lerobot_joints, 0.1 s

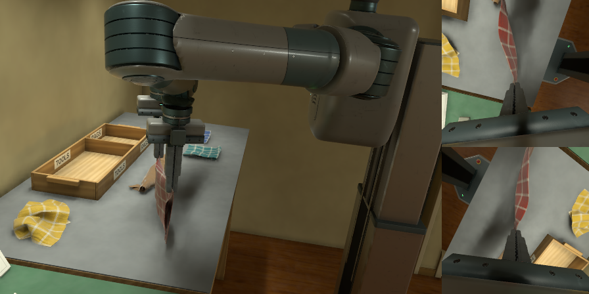R joints 81 23 -93 108 81 -87 -28, 535 -41 168, 0 0 -100, 92 40 0, 2. L joints 96 38 -114 131 80 -72 27, 446 162 168, 1 0 -100, -92 -40 -1, 2. Torso joints 801. Base. Camera 253 1049 604, 9 -94 -34, -99 -13 10
{"right_j1.pos": 81.4, "right_j2.pos": 22.5, "right_j3.pos": -92.7, "right_j4.pos": 107.8, "right_j5.pos": 80.5, "right_j6.pos": -86.9, "right_j7.pos": -28.0, "right_grip.pos": 2, "left_j1.pos": 95.8, "left_j2.pos": 38.1, "left_j3.pos": -113.8, "left_j4.pos": 130.6, "left_j5.pos": 79.6, "left_j6.pos": -71.9, "left_j7.pos": 26.8, "left_grip.pos": 2, "t1.pos": 801.2, "forward.pos": 0.0, "left.pos": 0.0, "turn_left.pos": 0.0}

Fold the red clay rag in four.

{"right_j1.pos": 82.0, "right_j2.pos": 22.7, "right_j3.pos": -93.5, "right_j4.pos": 104.8, "right_j5.pos": 80.5, "right_j6.pos": -85.6, "right_j7.pos": -44.0, "right_grip.pos": 0, "left_j1.pos": 94.2, "left_j2.pos": 33.9, "left_j3.pos": -112.6, "left_j4.pos": 132.8, "left_j5.pos": 78.3, "left_j6.pos": -72.6, "left_j7.pos": 46.5, "left_grip.pos": 0, "t1.pos": 803.4, "forward.pos": 0.0, "left.pos": 0.1, "turn_left.pos": 0.0}
